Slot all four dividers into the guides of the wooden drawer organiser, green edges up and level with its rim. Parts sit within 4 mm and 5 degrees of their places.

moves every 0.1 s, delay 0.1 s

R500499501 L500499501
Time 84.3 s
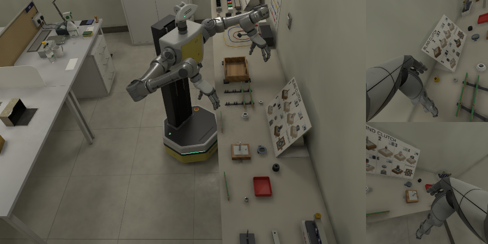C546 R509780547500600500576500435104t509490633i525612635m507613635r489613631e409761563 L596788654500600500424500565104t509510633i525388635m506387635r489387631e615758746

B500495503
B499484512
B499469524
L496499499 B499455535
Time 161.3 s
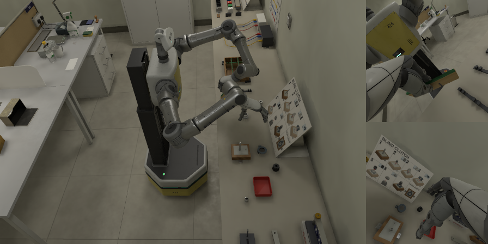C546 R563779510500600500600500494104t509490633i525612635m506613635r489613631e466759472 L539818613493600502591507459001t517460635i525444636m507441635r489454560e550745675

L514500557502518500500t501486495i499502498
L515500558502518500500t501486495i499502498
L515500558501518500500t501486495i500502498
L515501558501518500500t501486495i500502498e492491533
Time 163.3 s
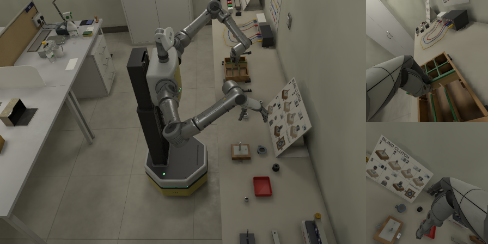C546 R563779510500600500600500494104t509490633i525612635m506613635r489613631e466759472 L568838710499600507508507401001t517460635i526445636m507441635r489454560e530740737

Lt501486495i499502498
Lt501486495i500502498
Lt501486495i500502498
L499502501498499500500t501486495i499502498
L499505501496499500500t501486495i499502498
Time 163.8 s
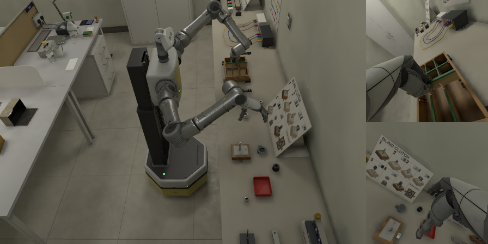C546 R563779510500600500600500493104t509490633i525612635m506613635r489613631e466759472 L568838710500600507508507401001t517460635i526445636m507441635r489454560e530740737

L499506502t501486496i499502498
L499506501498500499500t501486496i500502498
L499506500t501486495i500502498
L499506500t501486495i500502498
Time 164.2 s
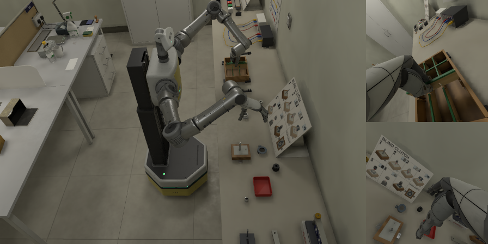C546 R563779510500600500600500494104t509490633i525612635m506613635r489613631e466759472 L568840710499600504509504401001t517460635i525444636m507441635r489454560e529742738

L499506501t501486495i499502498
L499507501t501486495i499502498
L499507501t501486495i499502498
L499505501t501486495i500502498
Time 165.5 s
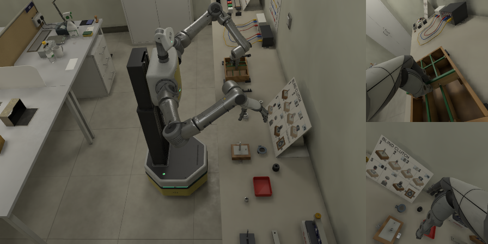C546 R563779510500600500600500493104t509490633i525612635m506613635r489613631e466759472 L568845710500600503509503400001t517460635i526445636m507441635r489454560e531744738

L499506501t501486495i499502498
L499507501t501486496i500502498
L499509501t501486496i500502498
L499510501t501486495i499502498
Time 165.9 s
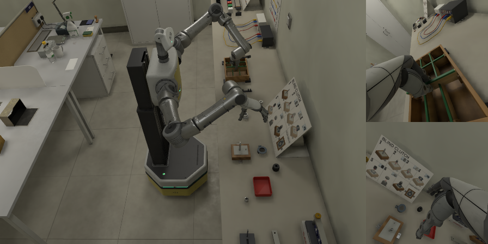C546 R563779510500600500600500494104t509490633i525612635m506613635r489613631e466759472 L567848710499600503509503400001t517460635i525445636m507441635r489454560e532746737

L499511501t501486495i499502498
L499510501t501486495i499502498
L500508500t501486495i500502498
L499505500t501486495i500502498
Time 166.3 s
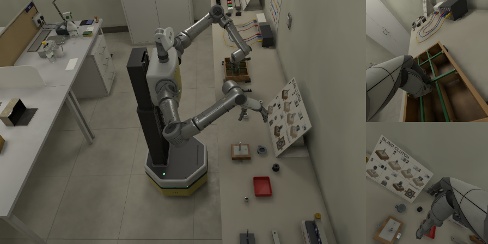C546 R563779510500600500600500494104t509490633i525612635m506613635r489613631e466759472 L567853710499600503509503400001t517460635i525445636m507441635r489454560e533749737

Lt501486495i499502498
Lt501486496i499502498
L499500501t501486496i499502498
Lt501486496i500502498
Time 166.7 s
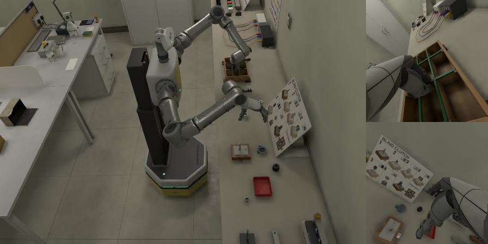C546 R563779510500600500600500494104t509490633i525612635m506613635r489613631e466759472 L567854710499600503509503400001t517460635i525444636m507441635r489454560e534749736

Lt500493498i500499500m500502499
Lt500500499i500499500m500501500
Lt500501500m500499500
hold
Lt500500499i500496501m500498500
Li500494502m500498500
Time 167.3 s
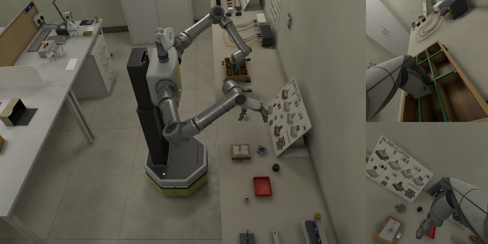C546 R563779510500600500600500494104t509490633i525612635m506613635r489613631e466759472 L568854710499600503509503400003t516462635i525445636m507441636r489454560e534749736

Lt499504499i501491501m500495500r500500501
Lt499506500i500493498m500495500r500502505
Lt499504500i500491499r500501506
Lt500500501i501494499r500501506
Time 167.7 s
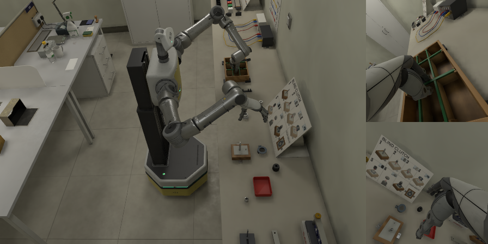C546 R563779510500600500600500494104t509490633i525612635m506613635r489613631e466759472 L568854710499600503509503400009t516464634i525440637m507437635r489454561e534750736

Lt500497500i501496500r500501506
Li501500500
L499495501t500502500i500497500m500497500r500501503
L499488501i500497500m500496500
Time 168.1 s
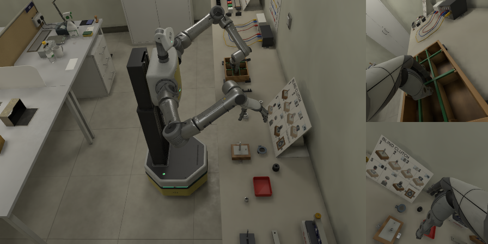C546 R563779510500600500600500493104t509490633i525612635m506613635r489613631e466759472 L568854710499600503509503400015t516465634i526434636m507434636r489456570e534750736

L499477500m500497500
L499467500t499504500i500496500m500496500
L499458501t499507500i500493500m500493500
L499452501t498510500i500491500m500491500
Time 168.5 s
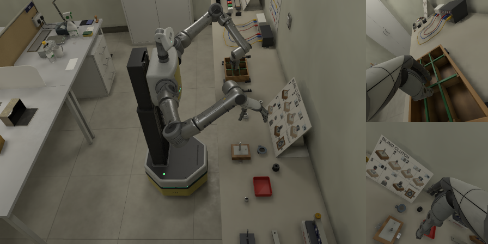C546 R563779510500600500600500494104t509490633i525612635m506613635r489613631e466759472 L568847710499600503509503400021t516468635i526431636m507431636r489457571e531745738

L500448501t498510500i500490500m500490500
L500447500t498511500i500489500m500489500e484475503
L500454500t499509500i500490500m500490500e486478501
L499464500t499506499
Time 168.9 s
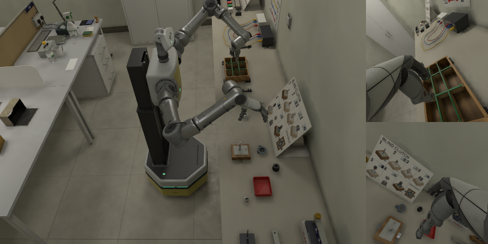C546 R563779510500600500600500493104t509490633i525612635m506613635r489613631e466759472 L568825710500600503509503400047t513481635i526418636m507418636r489457571e523735741

L499478501
hold
hold
hold
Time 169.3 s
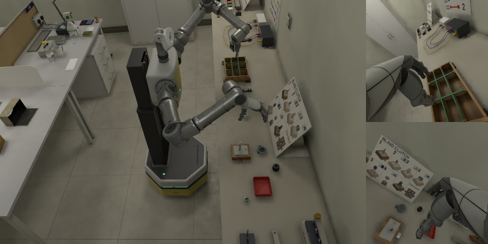C546 R562779510500600500600500494104t509490633i525612635m506613635r489613631e466759472 L567814710499600503509503400059t513486634i526411636m507411636r489457571e519730742

hold
hold
hold
L499499501
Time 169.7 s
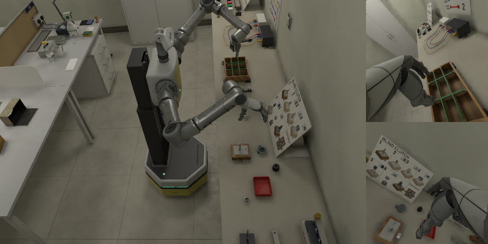C546 R563779510500600500600500494104t509490633i525612635m506613635r489613631e466759472 L568815710499600503509503400059t513486634i526411636m507411636r489457571e520730742

hold
hold
hold
hold
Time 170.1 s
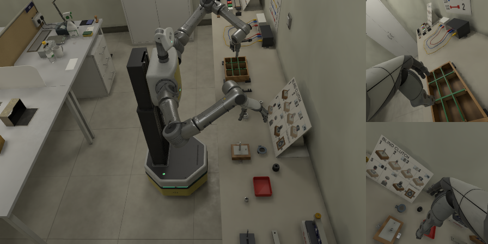C546 R563779510500600500600500493104t509490633i525612635m506613635r489613631e466759472 L568815710499600503509503400059t513486634i526411636m507411636r489457571e520730742

done
